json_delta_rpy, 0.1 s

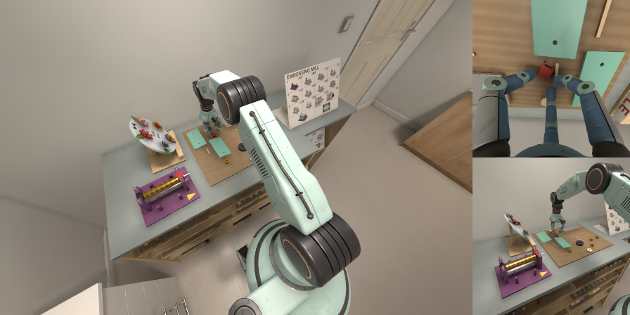R 654 4 53, 0 0 -100, 42 91 0, 27, tips 0 -37 146, 12 7 147, -12 7 146. Base. Camera 33 176 690, 50 -27 -82, -47 -88 0

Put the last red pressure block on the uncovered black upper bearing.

{"arm": {"position": {"x": -0.3, "y": 0.2, "z": -6.0}}}
